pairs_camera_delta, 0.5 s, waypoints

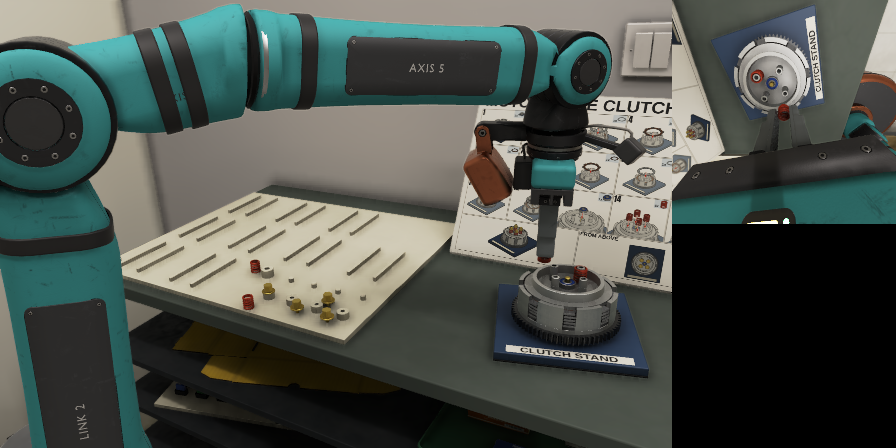R 273 26 755, 5 92 38, -31 37 -87, 16. Camera 1312, -6 -93 -37

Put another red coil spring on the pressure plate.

position x=+48 y=+17 z=-14 rotation rx=-0.3 ry=-1.3 rz=-1.0 grip=-16
